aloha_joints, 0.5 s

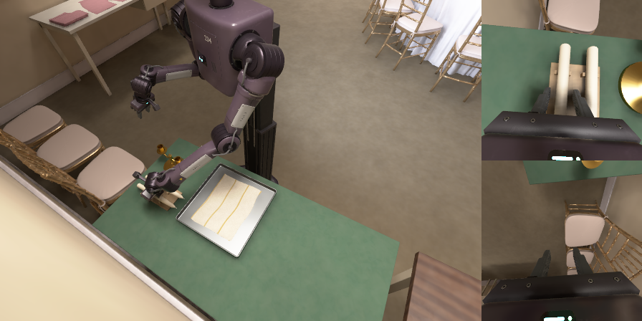R joints -17 11 11 123 -48 -100 -70, 369 -335 224, 15 -38 -91, 93 36 0, 44. L joints 25 -5 -16 41 -33 -44 -24, 540 -18 25, 16 -42 -89, -94 -35 0, 44. Torso joints 930. Base. Camera 515 716 1026, -34 -50 -80, -79 61 -5
[0.442, -0.089, -0.275, 0.717, -0.584, -0.770, -0.425, 0.40, -0.292, 0.199, 0.185, 2.152, -0.846, -1.753, -1.217, 0.40, 0.930, 0.000, 0.000, 0.000]

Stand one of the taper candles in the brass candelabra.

[0.447, -0.090, -0.274, 0.711, -0.584, -0.771, -0.425, 0.00, -0.292, 0.199, 0.185, 2.151, -0.846, -1.753, -1.217, 0.40, 0.930, 0.000, 0.000, 0.000]
